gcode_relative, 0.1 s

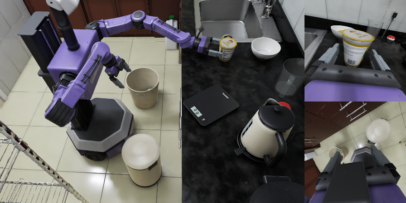R 343 -119 851, 37 11 -92, -18 -97 -18, 94. L 841 132 863, 98 -20 -7, -20 -98 0, 94. Camera 661 -913 1707, -14 60 -79, 99 14 -7

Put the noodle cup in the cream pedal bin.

T2 G91 G1 X9.3 Y-2.6 Z-0.5 A0.0 B0.0 C0.0 S94.0
